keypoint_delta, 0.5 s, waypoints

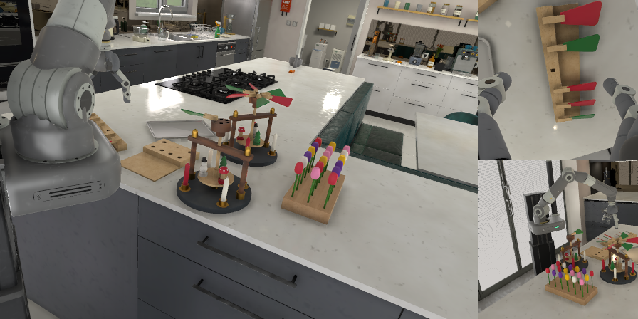R -444 397 1217, 3 100 0, -87 3 -49, 131, tips 0 -78 176, 30 125 157, 0 76 178, -30 124 157. Base. Camera 569, 6 43 90, 99 -14 0

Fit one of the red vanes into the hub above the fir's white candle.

R417584554490499525509502482t500501500i500500500m500500500r500500500 B500500500
